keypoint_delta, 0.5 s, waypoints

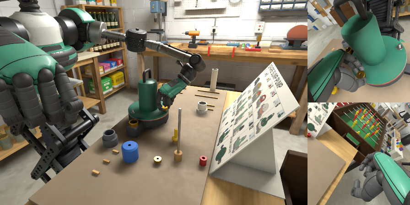R -147 130 203, 0 100 1, 94 0 -34, 14, tips 18 26 107, 17 68 108, 7 43 74, -10 41 66, -22 39 60. L 37 342 665, -13 98 11, 92 8 39, 16, tips 17 -29 125, 24 -59 126, 5 -60 126, -10 -41 57, -22 -41 51. Base. Camera 1254, -1 43 90, 100 3 0

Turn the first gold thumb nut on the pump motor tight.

R500500500495500501503500498t500500500i500500500m500500499r500500500l500500500 L500500500511500504490498495t499506499i500492499m500492499r501502502l501501503 B500500500
